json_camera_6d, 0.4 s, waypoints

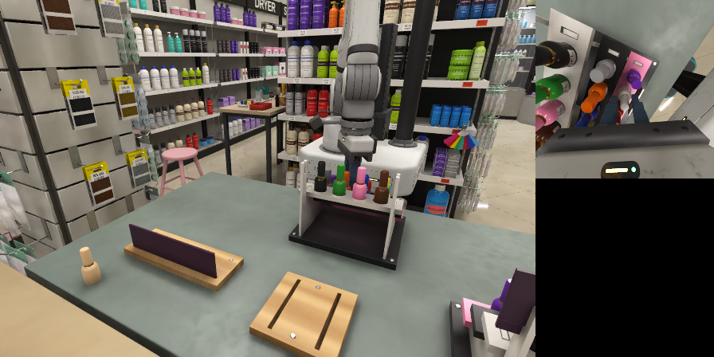R 192 13 683, 1 93 38, -1 -38 93, 24. Base. Camera 366, -1 -93 -38
{"arm": {"position": [0.192, 0.013, 0.683], "rotation": [-1.000, 0.018, -0.006, -0.012, -0.379, 0.925], "gripper": 0.024}, "base": [0.000, 0.000, 0.000]}

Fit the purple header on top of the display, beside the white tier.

{"arm": {"position": [0.185, -0.027, 0.667], "rotation": [-1.000, 0.018, -0.006, -0.012, -0.379, 0.926], "gripper": 0.024}, "base": [0.000, 0.000, 0.001]}
